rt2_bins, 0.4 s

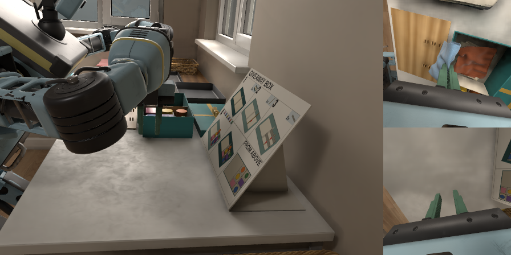R 419 -200 150, -1 1 -100, 100 0 -1, 29. L 423 346 133, -23 -1 -97, 97 0 -23, 3. Base. Camera 400 -952 444, 15 92 -35, 99 -14 7

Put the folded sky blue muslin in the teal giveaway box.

0 128 128 128 128 128 128 188 154 128 116 129 139 128 245 128 128 128
